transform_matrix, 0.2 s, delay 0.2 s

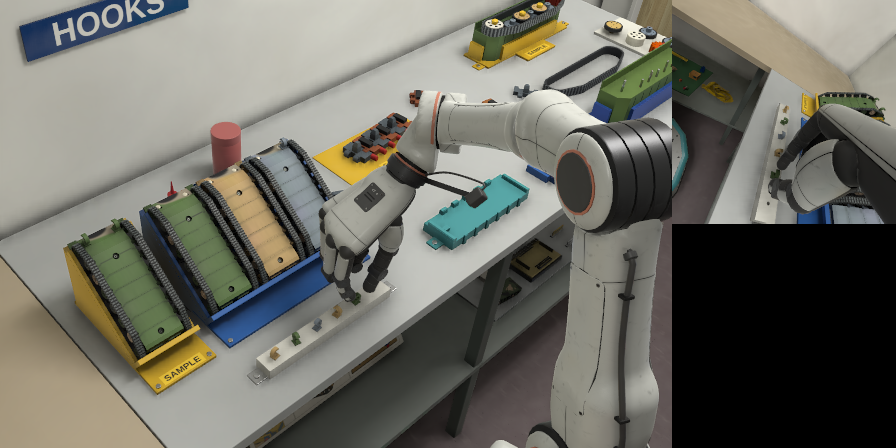R 469 -180 873, -1 1 -100, 43 90 0, 5, tips 21 47 177, 22 85 178, 9 62 106, -14 57 94, -30 55 85. Camera 83 585 1773, 37 -65 -67, -84 -54 6
matrix: -0.904 0.427 -0.006 0.469 0.427 0.904 0.008 -0.180 0.009 0.005 -1.000 0.873; gripper: 0.005; thumb: 0.021 0.047 0.177; index: 0.022 0.085 0.178; middle: 0.009 0.062 0.106; ring: -0.014 0.057 0.094; little: -0.030 0.055 0.085

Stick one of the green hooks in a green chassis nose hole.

matrix: -0.904 0.427 0.001 0.470 0.427 0.904 0.004 -0.178 0.001 0.004 -1.000 0.861; gripper: 0.006; index: 0.022 0.086 0.178; middle: 0.009 0.062 0.105; ring: -0.014 0.057 0.093
